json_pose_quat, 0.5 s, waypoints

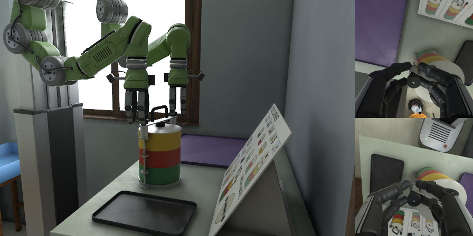R 443 -180 223, 0 0 -100, -35 94 0, 9, tips 19 -14 144, 18 11 143, -18 20 146, -18 -20 146. L 497 -3 225, 0 0 -100, 35 -94 0, 11, tips 18 15 145, 18 -12 144, -18 -19 146, -18 20 146. Base. Camera 878 -874 384, -40 90 -19, 91 40 1
{"right": {"position": [0.443, -0.180, 0.223], "rotation": [0.001, -0.178, 0.984, -0.001], "gripper": 0.009, "thumb": [0.019, -0.014, 0.144], "index": [0.018, 0.011, 0.143], "middle": [-0.018, 0.020, 0.146], "ring": [-0.018, -0.020, 0.146]}, "left": {"position": [0.497, -0.003, 0.225], "rotation": [0.001, -0.984, -0.178, -0.001], "gripper": 0.011, "thumb": [0.018, 0.015, 0.145], "index": [0.018, -0.012, 0.144], "middle": [-0.018, -0.019, 0.146], "ring": [-0.018, 0.020, 0.146]}, "base": [0.000, 0.000, 0.000]}

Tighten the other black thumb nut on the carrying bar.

{"right": {"position": [0.457, -0.192, 0.224], "rotation": [0.000, -0.651, 0.759, 0.001], "gripper": 0.029, "thumb": [0.019, -0.022, 0.147], "index": [0.018, 0.023, 0.146], "middle": [-0.018, 0.024, 0.146], "ring": [-0.018, -0.024, 0.146]}, "left": {"position": [0.484, 0.009, 0.225], "rotation": [0.001, -0.760, -0.651, 0.000], "gripper": 0.030, "thumb": [0.018, 0.023, 0.147], "index": [0.018, -0.022, 0.147], "middle": [-0.018, -0.023, 0.147], "ring": [-0.018, 0.024, 0.147]}}
